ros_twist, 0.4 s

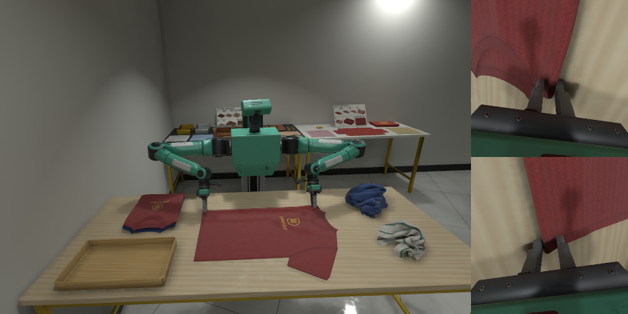R 448 -323 23, 37 0 -93, 93 0 37, 24. L 450 301 23, 38 0 -92, -92 -1 -38, 18. Base. Camera 1690 -150 797, -94 1 -35, 2 100 -3

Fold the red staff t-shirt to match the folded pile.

right_twist: {linear: {x: -0.011, y: 0.000, z: 0.005}, angular: {x: 0.00, y: 0.00, z: 0.00}}
right_gripper: {position: 0.025}
left_twist: {linear: {x: -0.008, y: -0.001, z: 0.005}, angular: {x: 0.01, y: 0.01, z: 0.00}}
left_gripper: {position: 0.024}
cmd_vel: {linear: {x: 0.000, y: 0.000}, angular: {z: 0.000}}
